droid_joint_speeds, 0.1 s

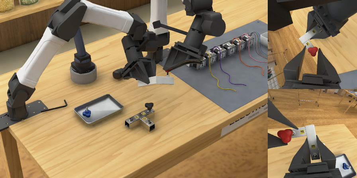R joints 76 39 77 76 153 -99, 323 62 145, 84 -30 -45, -14 -92 35, 25. L joints 10 -3 108 55 54 48, 329 121 176, 18 -63 -75, -45 63 -63, 40. Camera 1216 -700 986, -63 49 -60, 60 80 2

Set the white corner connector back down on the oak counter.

[0.00, 0.00, 0.00, 0.00, 0.00, 0.00, 0.81, 0.64, 0.60, -1.18, 0.97, 1.08, -1.55, 0.46]
